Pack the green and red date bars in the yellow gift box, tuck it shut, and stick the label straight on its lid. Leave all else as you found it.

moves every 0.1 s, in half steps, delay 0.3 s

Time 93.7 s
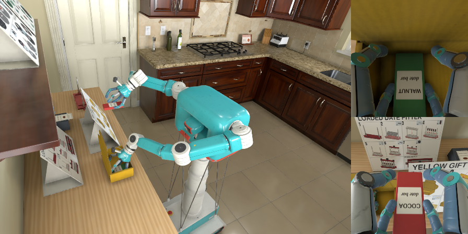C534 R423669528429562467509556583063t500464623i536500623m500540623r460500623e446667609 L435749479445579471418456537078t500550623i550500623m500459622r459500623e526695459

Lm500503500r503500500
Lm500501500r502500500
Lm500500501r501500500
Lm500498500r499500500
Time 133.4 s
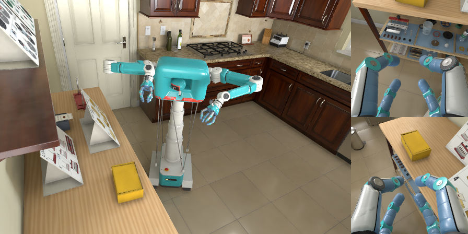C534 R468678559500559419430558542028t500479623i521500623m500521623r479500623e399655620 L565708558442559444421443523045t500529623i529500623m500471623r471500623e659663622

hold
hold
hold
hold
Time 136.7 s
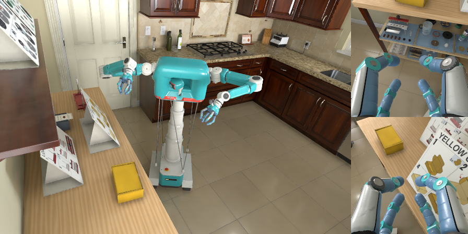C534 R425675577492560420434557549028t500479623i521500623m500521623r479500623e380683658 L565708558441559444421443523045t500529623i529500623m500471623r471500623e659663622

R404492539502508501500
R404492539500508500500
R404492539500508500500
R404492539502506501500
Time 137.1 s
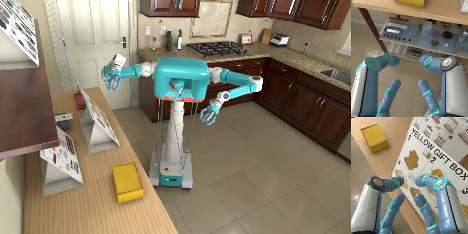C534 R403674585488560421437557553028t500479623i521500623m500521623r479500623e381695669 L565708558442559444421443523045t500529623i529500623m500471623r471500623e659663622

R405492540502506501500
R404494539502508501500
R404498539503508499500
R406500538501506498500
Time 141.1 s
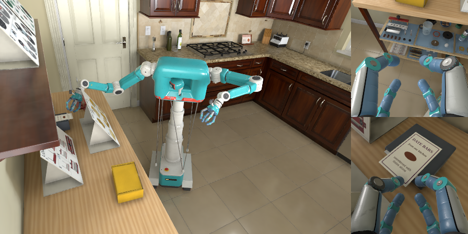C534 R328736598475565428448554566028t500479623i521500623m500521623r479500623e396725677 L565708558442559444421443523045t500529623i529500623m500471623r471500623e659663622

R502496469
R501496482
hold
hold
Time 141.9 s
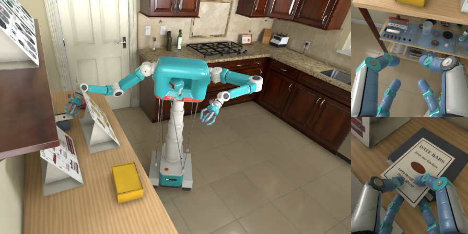C534 R328738589475564428448554566028t500480623i521500623m500521623r479500623e396724671 L565708558442559444421443523045t500529623i529500623m500471623r471500623e659663622

Rt500506500i494500500m500495500r506500500
Rt500506500i494500500m500495500r506500500
Rt500506500i494500500m500494500r506500500
R500498500t500501499i499500499m500494500r502500499
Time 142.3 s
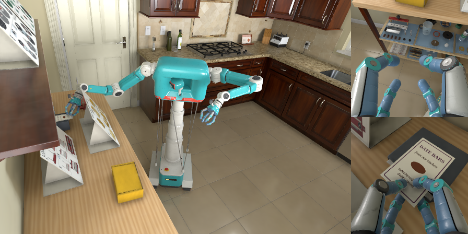C534 R328738589475564428448554566015t500487624i515500624m500515623r486500624e396724671 L565708558442559444421443523045t500529623i529500623m500471623r471500623e659663622

Rm500496500
Rt500506497i492500496m500494497r509500496
Rt500509496i487500494m500490494r513500494
Rt500510496m500490493r514500493
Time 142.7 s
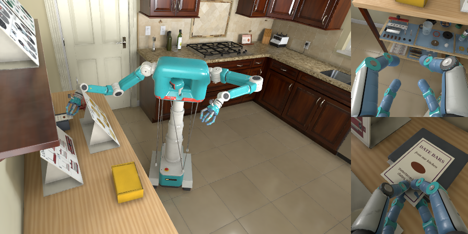C534 R328738589475564428448554566007t500490624i512500624m500511624r488500625e396724671 L565708558442559444421443523045t500529623i529500623m500471623r471500623e659663622

Rt500509495i487500493m500489493r514500492
Rt500509495i486500493m500489493r515500492
Rt500509495i486500492m500488493r516500491
hold
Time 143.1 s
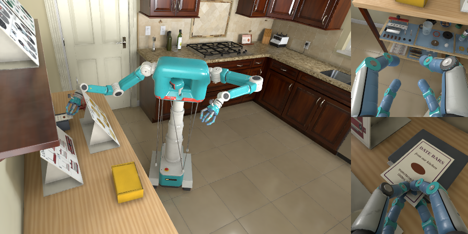C534 R328737589475564427448554566003t500493623i510500623m500509623r489500624e396724671 L565708558442559444421443523045t500529623i529500623m500471623r471500623e659663622

hold
R499492502495504493500
R497480501488508489500
R493470500482510483500
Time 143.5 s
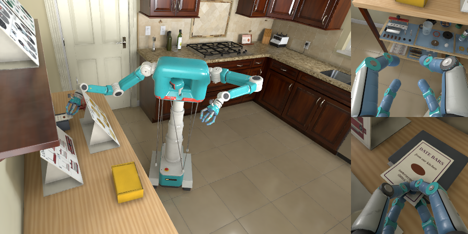C534 R328737589475564427448555566002t500493623i509500623m500508622r490500624e396724671 L565708558442559444421443523045t500529623i529500623m500471623r471500623e659663622

R491462499477510480500
R488458497475512476500t500505497i492500496m500494496r509500495
R486460496475512476500t500506497m500493496
R484452495480508479500t500505497m500494496e494490478
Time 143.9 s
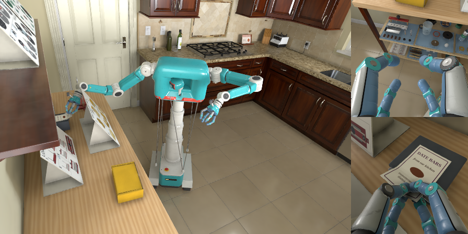C534 R327732589477558422458566562000t500494622i507500622m500507622r492500623e396724669 L565708558442559444421443523045t500529623i529500623m500471623r471500623e659663622

R482440499484506484500
R480430511492504491500r508500496
R478420526
R479416541502500501500
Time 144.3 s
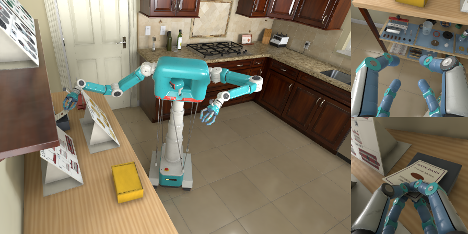C534 R324723588480547414474582551000t500494623i508500622m500507621r492500623e394722665 L565708558442559444421443523045t500529623i529500623m500471623r471500623e659663622

R479414552504498505500e473454519
R480412558505498507500m501494497r508501496e475452520
R486412556506498506500m501494497r508501496e475450523
R507410543506494506500m501494497r508501496
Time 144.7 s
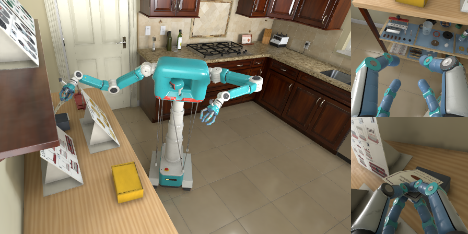C534 R320705594480546414476583550000t500494622i508500622m500507621r492500623e388712669 L565708558442559444421443523045t500529623i529500623m500471623r471500623e659663622

R531410527507492508500m501493497r508501496
R555418502506490510500m501493497r508501496
R572434479505488507500m501493496r508501495
R583442469503488506500m501494496r508501496e498494487
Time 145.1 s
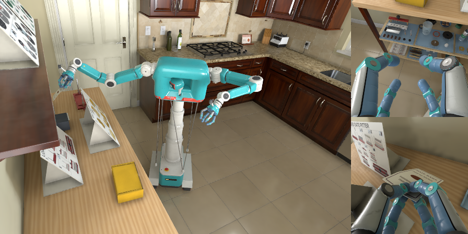C534 R320686605481549415470579553000t500494622i508500622m500507621r492500623e383702673 L565708558442559444421443523045t500529623i529500623m500471623r471500623e659663622

R585448466503488506500m501494496r508501496e498494483
R587452465503486506500m501494496r508501496e497490485
R590454464501486505500m501494497r508501496e496486484
R590462464501488505500m501494497r508501496e497488485
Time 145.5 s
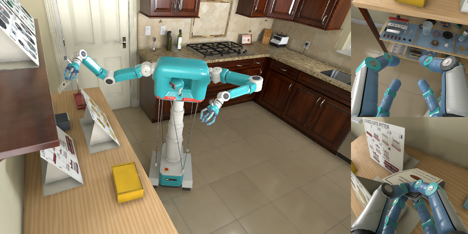C534 R336672600484551415461575553000t500494622i508500622m500507621r492500623e382699672 L565708558442559444421443523045t500529623i529500623m500471623r471500623e659663622

R592468465501488505500m501494497r508502496e498488483
R594474465501486505500m502493496r508502496
R594480465501488505500m502493496r508502496
R599486465500488504500m502493496r508502496
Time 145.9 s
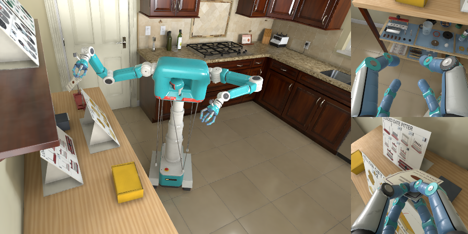C534 R356663592490552415452572550000t500494622i508500622m500507621r492500623e381696668 L565708558442559444421443523045t500529623i529500623m500471623r471500623e659663622

R599490465500488504500m502493496r508502496
R598494467500488504500t500506497m502493496r509502495
R598498467501488503500m502493496r509502495
R598500467499490502500m502493496r508502496
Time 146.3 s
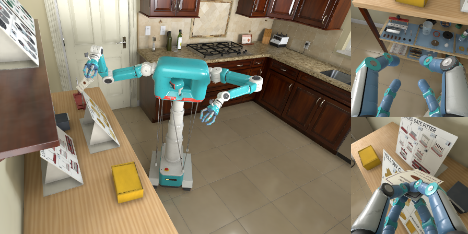C534 R378660583496553415445570546000t500494622i508500622m500507621r492500623e381693665 L565708558442559444421443523045t500529623i529500623m500471623r471500623e659663622

R598500467498490503500m502493496r509502496e500480472
R598502467500488504500m502493496r509502496e501474466
R598502467500488504500m502493496r508502496
R598502467498490503500i491500495m502492496r509502495
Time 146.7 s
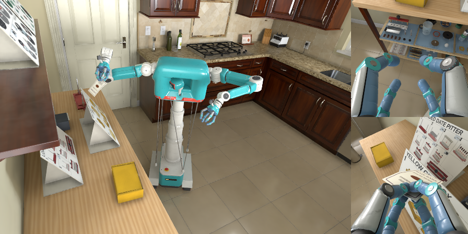C534 R400660576501553415439568541000t500494623i508500622m500507621r492500623e381688659 L565708558442559444421443523045t500529623i529500623m500471623r471500623e659663622

R598500467498490503500t500507496i489500494m502491495r511502494
R598500467500488504500t500508495i488500493m502489494r512502493
R599500465500488504500m502490494r512503493e521474427
R601500466498488503500m503490494r512503493
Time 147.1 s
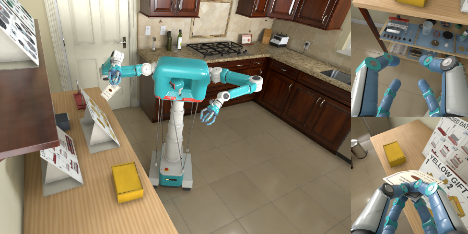C534 R422661568506552415434566536000t500494623i508500622m500507621r492500623e381679651 L565708558442559444421443523045t500529623i529500623m500471623r471500623e659663622

R599500465498488503500t500507496i490500494m503492495r510503494
R601500466498488503500t500506497i492500496m503493496r508503496
R600500468500490504500t500505497m503493496r507503496
R600500468500490504500m503493496r507503496
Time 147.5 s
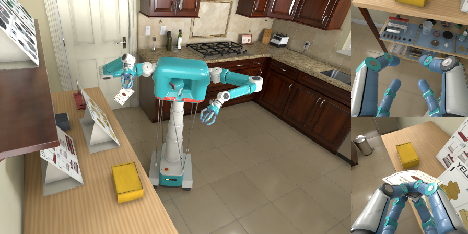C534 R444662560512553416429564530000t500494622i507500622m500507621r492500623e388674633 L565709558442559444421443523045t500529623i529500623m500471623r471500623e659663622

R598500467498488503500m503493496r507503496
R598502467498488503500m503493496r508503496
R591502470500490504500m503493496r508503496
R556498484m503493496r507503496
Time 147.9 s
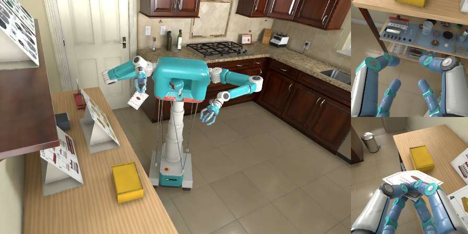C534 R467663552517553417425561524000t500494622i507500622m500507621r492500623e403674614 L565708558442559444421443523045t500529623i529500623m500471623r471500623e659663622

R518496497m503493496r507503496
Rm503493496r507503496
Rm503493496r507503496
R499498502m503492495r507503496
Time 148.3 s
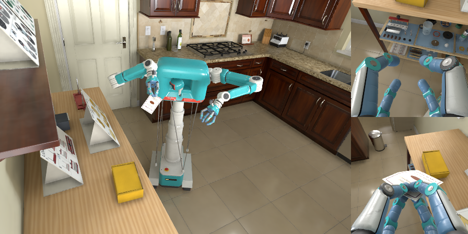C534 R483663546520553418422560520000t500494622i507500622m500507621r492500623e413673606 L565709558442559444421443523045t500529623i529500623m500471623r471500623e659663622

Rm503492495r507503496
Rm503492496r507503497
R498498503m503492496r507503497
Rm503492496r507503497
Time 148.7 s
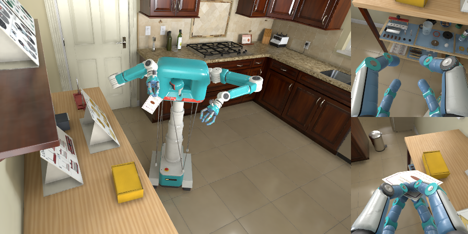C534 R482663546520553418422560520000t500494622i507500622m500507621r492500623e412673606 L565708558442559444421443523045t500529623i529500623m500471623r471500623e659663622

Rm503492495r507503496
R499496502m503492495r507503496
Rm503492495r507503496
Rm503492495r507503496 B501500501
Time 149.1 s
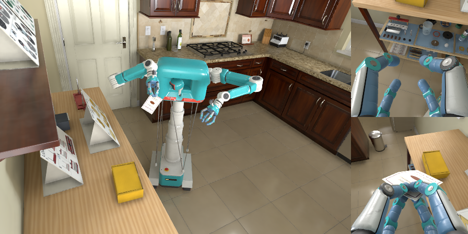C534 R482663546520553418422560520000t500494622i508500622m500507622r492500623e412673606 L565708558442559444421443523045t500529623i529500623m500471623r471500623e659663622

Rm503492495r507503496 B506500503
Rm503492495r507503496 B513500507
Rm503492495r507503497 B519500512
Rm503492495r507503497 B525501516
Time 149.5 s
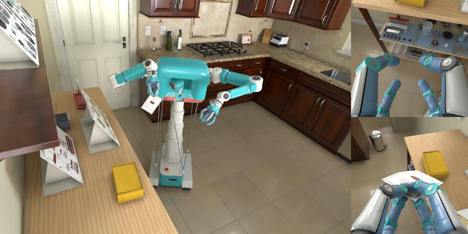C534 R482663546520553418422560520000t500494622i508500622m500507621r492500623e412673605 L565708557442559444421443523045t500529623i529500623m500471623r471500623e659663621

Rm503492495r507503497 B531501518
Rm503492495r507503496 B537502517
Rm503492495r507503496 B543503520
R502500497m503492495r507504496 L501500498 B549503522
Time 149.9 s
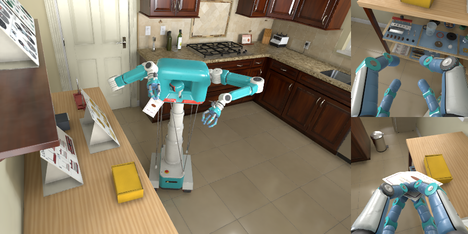C534 R487663535524553419422560516000t500494622i507500622m500507621r492500623e415673588 L570708550444559442420443519045t500529623i529500623m500471623r471500623e661663617

Rm503492495r507504497 B553504522
Rm503492495r506504497 B557504523
Rm503492495r506504497 B561505521
R500498500m503492495r507504496 B565506521
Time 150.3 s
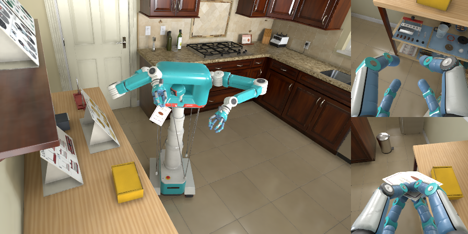C534 R499663512530553421421560510000t500494622i507500622m500507621r492500623e424673558 L580708533449559437419443513045t500529623i529500623m500471623r471500623e666663608

Rm503492495r507504496 B566506520
Rm503492495r506504497 B568506517
R497496503m503492495r506504497 L499496501 B570506516
Rm503492495r506504497 B570506516
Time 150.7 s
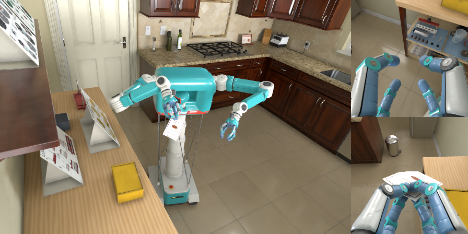C534 R520663482540553425420560500000t500494622i507500622m500507621r492500623e440673517 L598709513457559432418443503045t500529623i529500623m500471623r471500623e674663597

Rm503492495r507504497 B570506517
Rm503492495r507504497 B569507516
Rm503492495r507504497 B568507516
Rm503492495r507504496 B567508514
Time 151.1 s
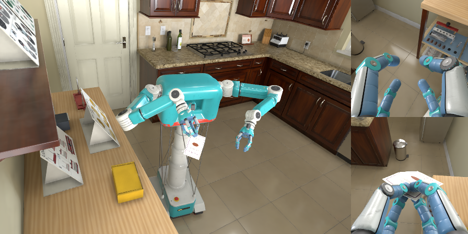C534 R544663450548553430420560491000t500494622i507500622m500507621r492500623e460673477 L618708490465559427418443493045t500529623i529500623m500471623r471500623e684663582

Rm503492495r507504496 B564508512
Rm503492495r507504496 B562508511
Rm503492496r506504497 B559508510
Rm503492496r506504497 B555509507
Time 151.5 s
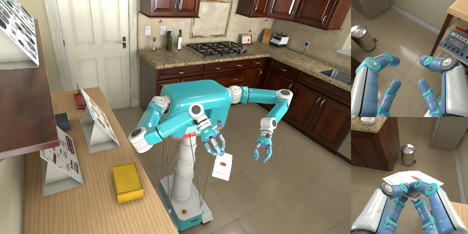C534 R571663423555553436422560482000t500494622i507500622m500507621r492500623e484673440 L640709471473559424419443484045t500529623i529500623m500471623r471500623e695663569

Rm503492496r507504497 B550509505
Rm503492495r507504497 B545509502
Rm503492495r507504497 B541510499
Rm503492495r507504496 B536510497
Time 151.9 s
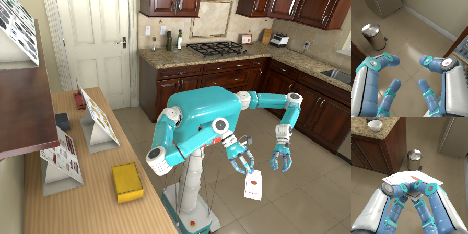C534 R596664402561553442424560475000t500494622i507500622m500507621r492500623e507673412 L660709456480559422421443477045t500529623i529500623m500471623r471500623e705663560

Rm503492495r507504496 B529511494
Rm504492495r507504496 B523511490
Rm504492495r507504496 B517511486
Rm504492495r507504496 B511512484
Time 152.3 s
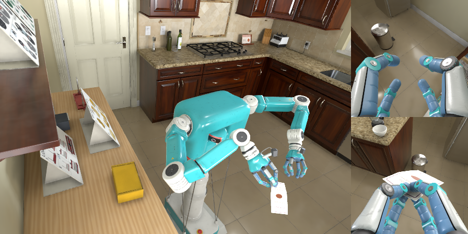C534 R613663389565553446426560470000t500494622i507500622m500507621r492500623e523673396 L674709448485559421423443472045t500529623i529500623m500471623r471500623e712663555

Rm504492495r507504496
Rm504492496r507504497 B502511485
Rm504492496r507504497 B501510488
R501498502m504492496r507504497 B501510483
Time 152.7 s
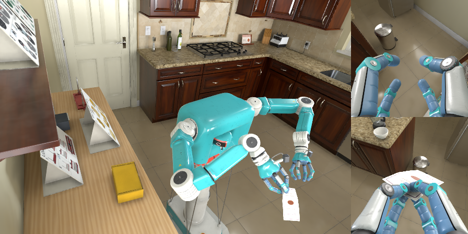C534 R616663385565553445426560470000t500494622i507500622m500507621r492500623e523673393 L677709443485559421423443472045t500529623i529500623m500471623r471500623e715663549

Rm504492495r507504496 B501509478
Rm504492495r507504496 B500508472
Rm504492495r507504496 B500507467
Rm504492495r507504496 B501506463
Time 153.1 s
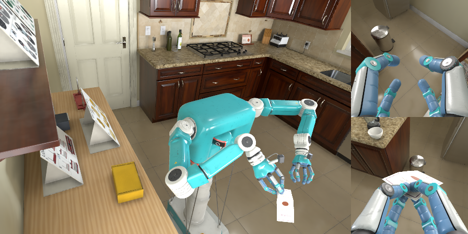C534 R610663383562553442424560474000t500494622i507500622m500507621r492500623e518673396 L674708438481559421421443476045t500529623i529500623m500471623r471500623e717663542

Rm504492495r507504496 L499498498 B501505456
R499498498m504492495r507504496 B501504448
R496498501m504492495r507504496 B501502445
Rm504492496r507504497 B501500441
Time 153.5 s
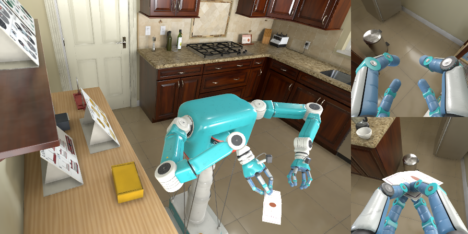C534 R596663382555553436422560482000t500494622i507500622m500507621r492500623e505673404 L665708429473559424419443484045t500529623i529500623m500471623r471500623e720663526

Rm504492496r507504497 B501498437
Rm504492496r507504497 L499498499 B501496432
R499496501m504492495r507504496 B501494427
Rm504492495r507504496 B501492425
